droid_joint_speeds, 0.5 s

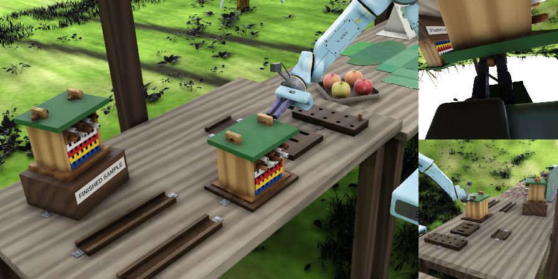R joints -2 30 29 113 72 51 31, 476 361 179, 0 92 -40, -100 0 0, 11. Torso joints 473. Base. Camera -295 1334 771, 64 -60 -47, -71 -70 -8

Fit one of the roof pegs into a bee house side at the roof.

[-0.05, 0.02, 0.00, -0.04, 0.03, -0.04, 0.03, 0.89, 0.000, 0.000, 0.000, 0.000]
